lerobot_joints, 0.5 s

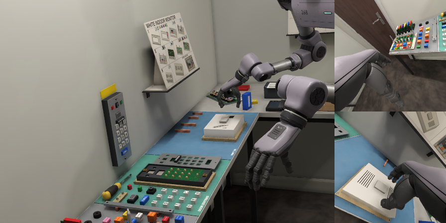R joints -37 9 124 -27 -67 57, 251 -384 139, -4 -7 -100, 70 -71 2, 58, tips 15 10 124, 24 84 125, 5 83 125, -11 40 66, -27 38 59. L joints 22 23 85 23 -71 -2, 593 425 223, 0 0 -100, -100 0 0, 96, tips 15 12 123, 26 -105 124, 5 -106 125, -16 -106 122, -40 -102 103. Torso joints 674. Base. Camera 1113 1197 706, -31 -90 -30, -93 36 -11
{"right_j1.pos": -36.6, "right_j2.pos": 9.4, "right_j3.pos": 123.8, "right_j4.pos": -26.6, "right_j5.pos": -67.1, "right_j6.pos": 57.1, "right_grip.pos": 61, "right_thumb_x.pos": 14.7, "right_thumb_y.pos": 9.8, "right_thumb_z.pos": 124.1, "right_index_x.pos": 23.8, "right_index_y.pos": 83.6, "right_index_z.pos": 125.2, "right_middle_x.pos": 5.0, "right_middle_y.pos": 82.8, "right_middle_z.pos": 125.1, "right_ring_x.pos": -11.3, "right_ring_y.pos": 39.9, "right_ring_z.pos": 65.6, "right_little_x.pos": -27.1, "right_little_y.pos": 37.7, "right_little_z.pos": 59.3, "left_j1.pos": 22.1, "left_j2.pos": 22.7, "left_j3.pos": 85.3, "left_j4.pos": 23.2, "left_j5.pos": -70.8, "left_j6.pos": -1.9, "left_grip.pos": 100, "left_thumb_x.pos": 15.0, "left_thumb_y.pos": 12.0, "left_thumb_z.pos": 123.1, "left_index_x.pos": 25.9, "left_index_y.pos": -105.4, "left_index_z.pos": 124.4, "left_middle_x.pos": 5.0, "left_middle_y.pos": -106.2, "left_middle_z.pos": 125.3, "left_ring_x.pos": -16.1, "left_ring_y.pos": -106.4, "left_ring_z.pos": 121.7, "left_little_x.pos": -39.7, "left_little_y.pos": -102.0, "left_little_z.pos": 103.2, "t1.pos": 674.2, "forward.pos": 0.0, "left.pos": 0.0, "turn_left.pos": 0.0}

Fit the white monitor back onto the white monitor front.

{"done": true}
